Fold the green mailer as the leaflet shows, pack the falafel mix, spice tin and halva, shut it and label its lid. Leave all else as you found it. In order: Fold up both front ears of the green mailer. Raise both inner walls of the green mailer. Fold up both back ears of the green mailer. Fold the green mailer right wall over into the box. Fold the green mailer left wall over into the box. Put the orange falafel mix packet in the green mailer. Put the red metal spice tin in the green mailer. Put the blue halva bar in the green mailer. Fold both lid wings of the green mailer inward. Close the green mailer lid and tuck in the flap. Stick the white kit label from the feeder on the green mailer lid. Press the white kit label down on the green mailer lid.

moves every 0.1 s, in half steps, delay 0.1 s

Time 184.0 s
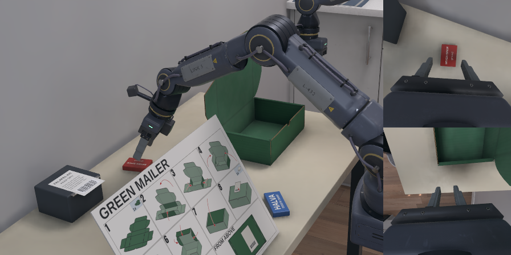C526 R575672682495599488413501549031e648586666 L455691619456589513529501596072e538604570

R503498497 L502494501
L504496502
L502504501
L501528503
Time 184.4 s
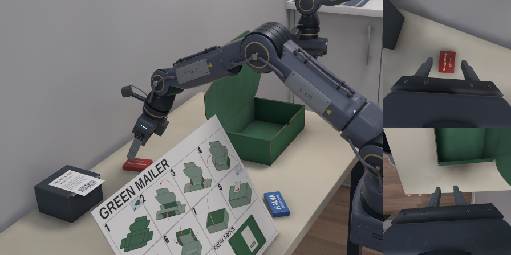C526 R575672682495599488413501549031e648586666 L452691620455588514529500596072e536606570

L501550503499502502500
L501548503
L502532501502502501500
L503514499
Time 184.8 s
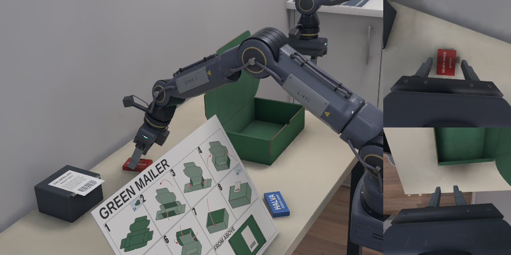C526 R575672682495599488413501549031e648586666 L452700621455588514530501595072e535610573

hold
hold
L501498498500500500475
hold
hold
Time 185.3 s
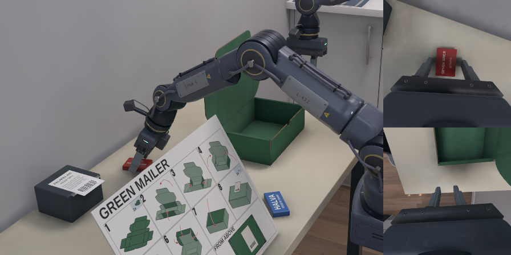C526 R575672682495599488413501549031e648586666 L452701621455588515530500595072e535611573

hold
hold
hold
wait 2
L511458494505502502500
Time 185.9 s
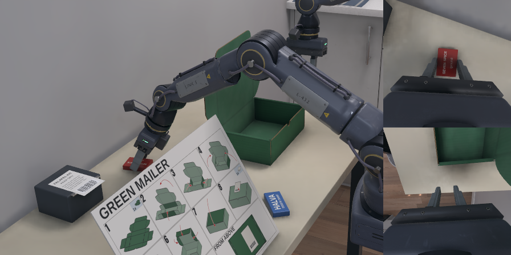C526 R575672682495599488413501549031e648586666 L452702621455588515530500595050e534611573

L524418486513504506500
L537400481522508510500
L549412478530510511500
L556416477532512512500
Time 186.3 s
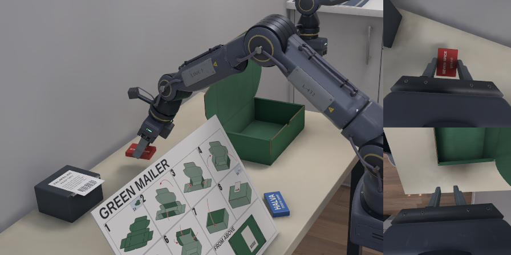C526 R575672682495599488413501549031e648586666 L458686619451583526535491593050e541594560

L562418475532514512500
L568422475527516512500
L575426474524518511500
L584430474519520511500
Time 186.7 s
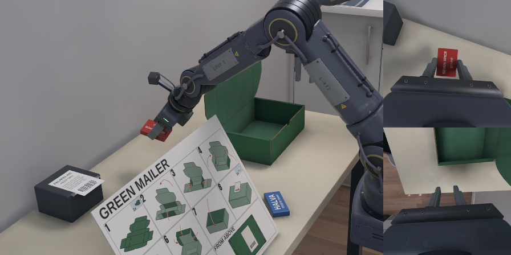C526 R575672682495599488413501549031e648586666 L472669614448570549546474585050e550581538

L588436474514520508500
L594442476510522507500
L597448479506524507500
L602454482498524505500
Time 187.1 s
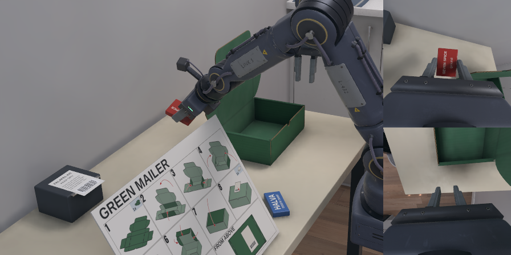C526 R575672682495599488413501549031e648586667 L491656608453561563560470574050e561576517

L604460487492524503500
L606468497484524502500
L609476505478524499500
L606484518473522497500
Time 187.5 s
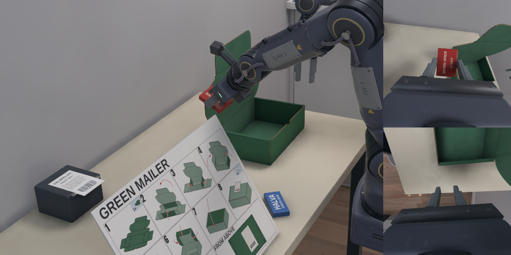C526 R575672682495599488413501549031e648586667 L513648606462565565573477565050e576572510

L603492530467520496500
L594500544464514497500
L584510557464508497500e428512549
L569520570468500494500
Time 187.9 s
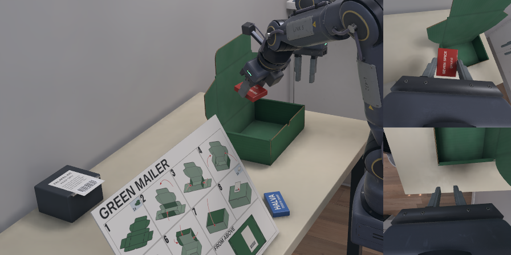C526 R575672682495599488413501549031e648586667 L532647612470579554580489559050e574572512

L555528579471494491500
L545536586477488492500
L537544584481484494500
L528552585485480493500
